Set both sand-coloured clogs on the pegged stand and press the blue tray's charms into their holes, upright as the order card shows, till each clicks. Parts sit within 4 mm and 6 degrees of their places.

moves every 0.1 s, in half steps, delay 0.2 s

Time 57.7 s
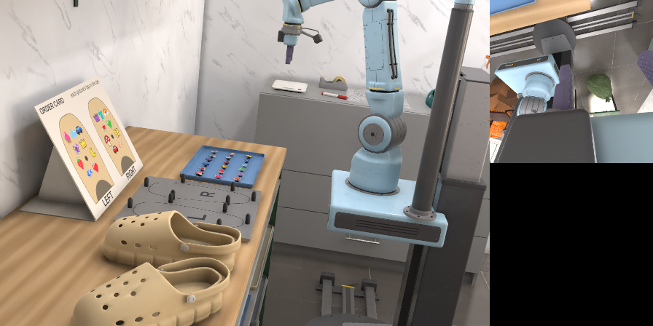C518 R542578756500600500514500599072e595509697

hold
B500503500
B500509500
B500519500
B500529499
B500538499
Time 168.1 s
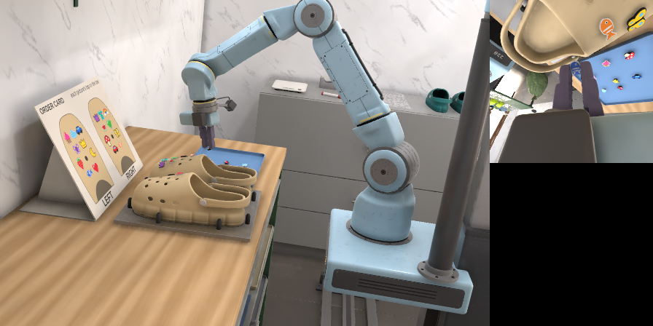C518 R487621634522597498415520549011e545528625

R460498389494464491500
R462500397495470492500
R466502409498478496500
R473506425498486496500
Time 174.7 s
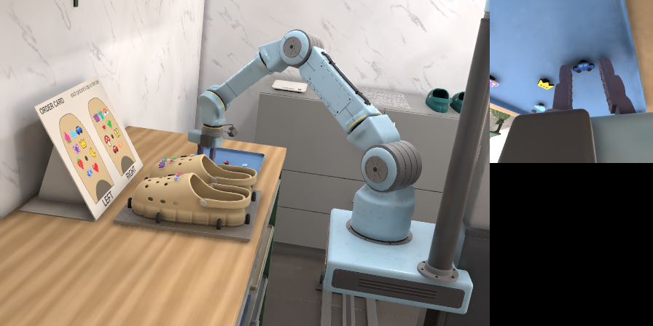C518 R487654693500600500413500549031e543553661

hold
hold
hold
R500498500
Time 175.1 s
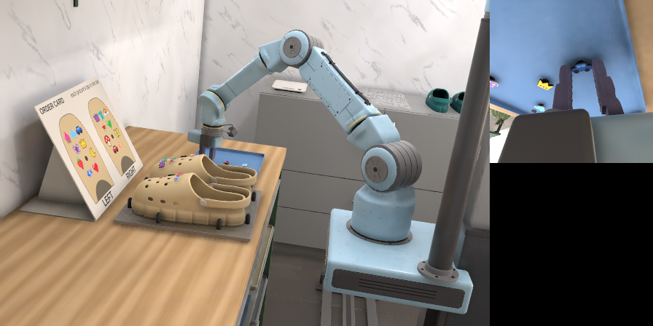C518 R486654693500600500413500549023e543553661

R500484500
R498468496
R490454470499506497500
R476446439497514493500
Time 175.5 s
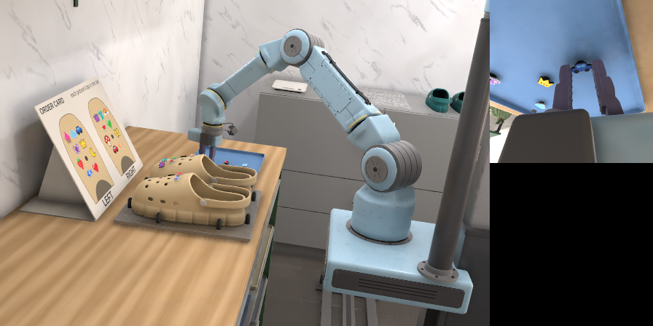C518 R486651693500600500413500549023e544552660

R467440412493528489500
R464440398490542482500
R460444389487550478500
R458448385487554478500
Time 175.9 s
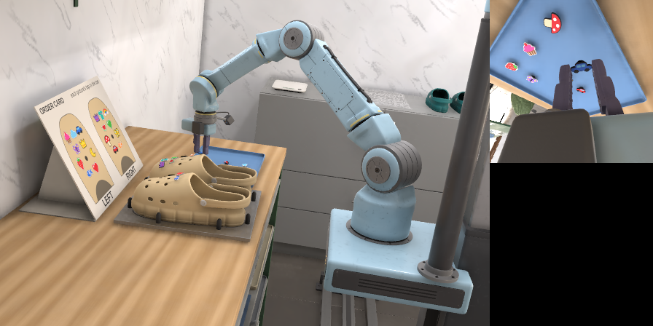C518 R481639679505600496422507562023e542546652

R459454386487552478500
R457460382487552478500
R455470379487552478500
R455480379486552480500
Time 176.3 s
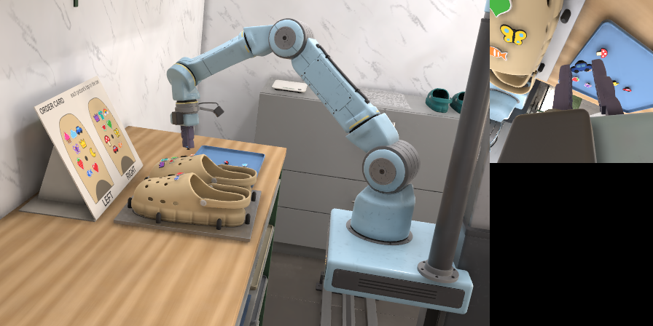C518 R472628654517597482453524585023e534544639

R455488379486552480500
R454496380488550481500
R457502387490544482500
R464506398491538485500
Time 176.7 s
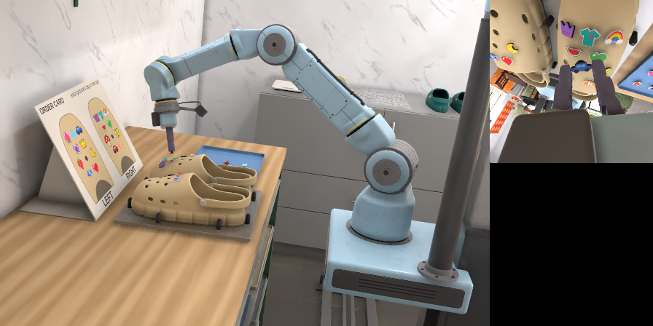C518 R462624628522591466494536593023e526547629

R470508418492526490500
R479510438496514495500
R486510458
R494508475500502500500
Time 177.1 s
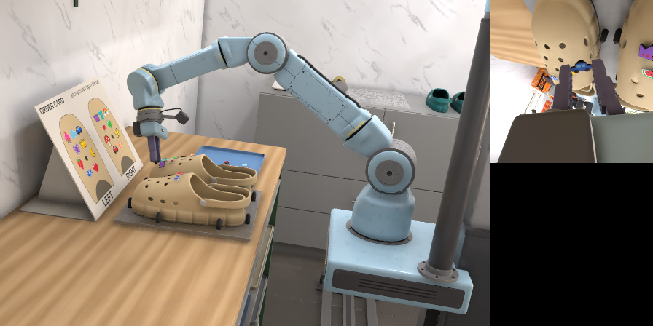C518 R454626607521587455520541589023e520551620

R498506492
hold
hold
R500500500
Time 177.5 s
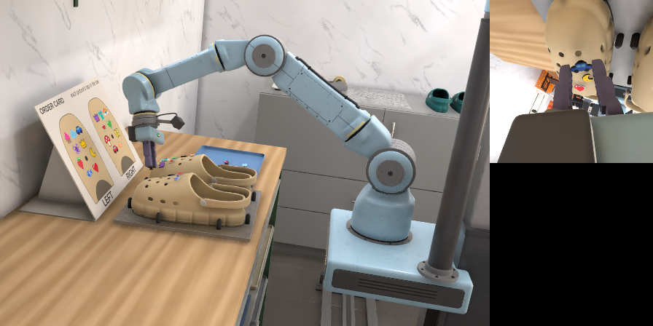C518 R453627603521587455522541589023e518553617

R501502498
R504512490501498503500
R506524483501496503500
R508526484
R506522487
R505518491502500501500
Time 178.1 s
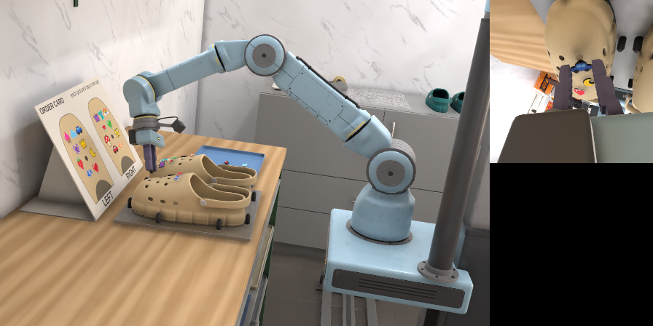C518 R454630601520587455520541589023e518552617

R505518491
R505518491
R504514493
R501504498
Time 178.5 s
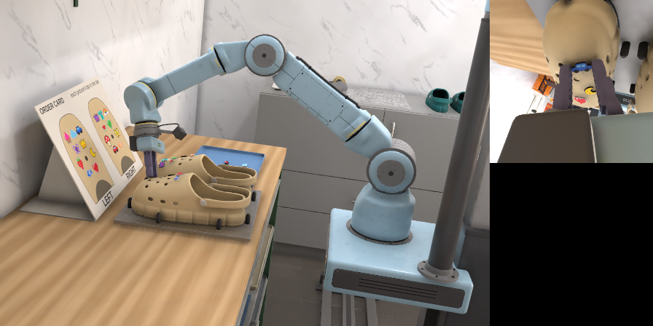C518 R455633599520588456519540589023e518552616

R498494503
R498492503
hold
R499496502
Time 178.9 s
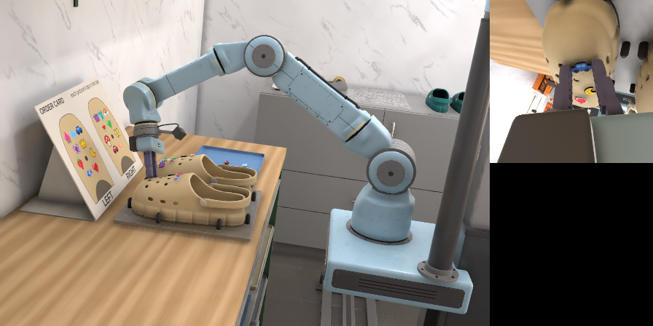C518 R454632599521587456519540589023e518553616

hold
hold
R500500500
R502500501500502500500
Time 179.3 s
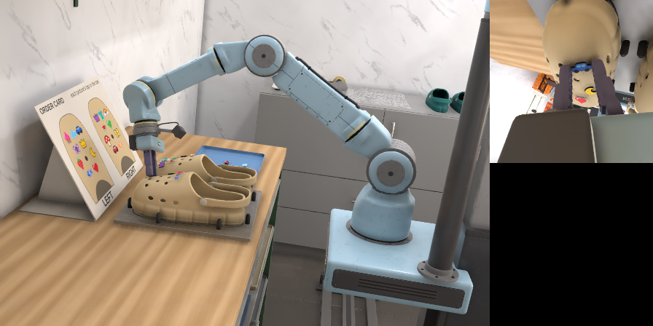C518 R454632600520587456519541589023e518552616

hold
R501500498500502500510
R501500498500500500505
R500500500
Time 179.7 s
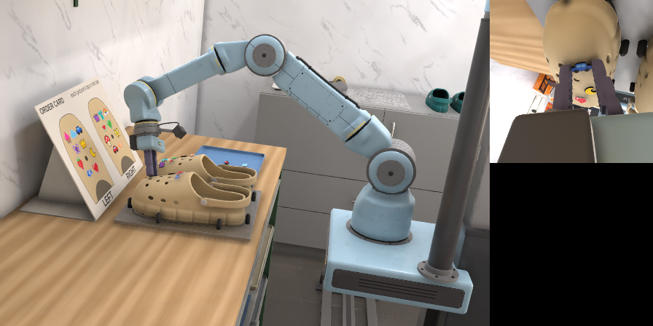C518 R455632600520587456520540589023e518552616

hold
R499498502
R497488505
R497474512
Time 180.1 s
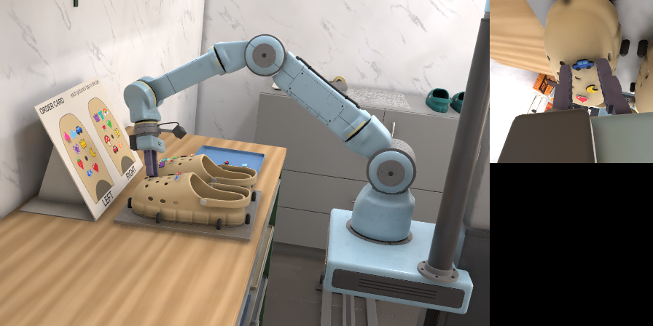C518 R455632600520587456520540589028e518552616

R510460530501498503500
R527454552502494504500
R553458575507486507500
R572472586514480511500
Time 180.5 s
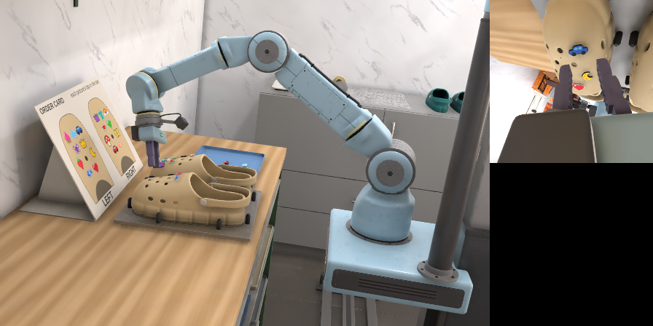C518 R456625604519588457518540590028e520550617

R585482592517476515500
R586492593517474515500
R587504595518474513500
R586514593518474513500
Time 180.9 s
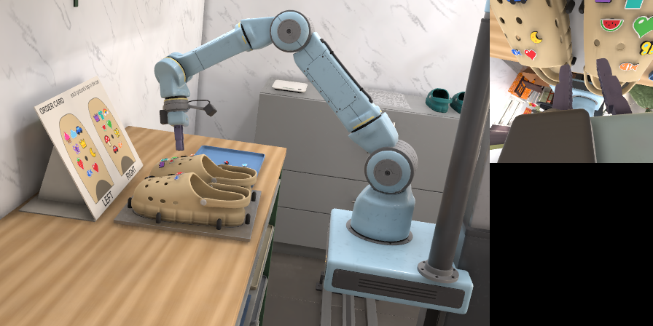C518 R472620623517593468501532595028e533537622

R585526592518474513500
R583536591517474515500
R579546586517474515500
R577556585517474515500
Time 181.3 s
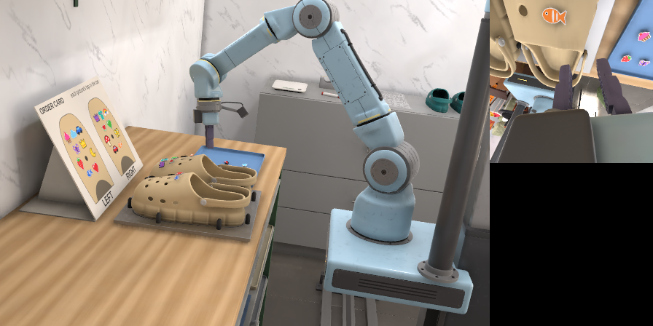C518 R490624643511598483480519596028e546528626

R570568578516476512500
R561578565514480511500
R539574543509488508500
R520560521504494505500
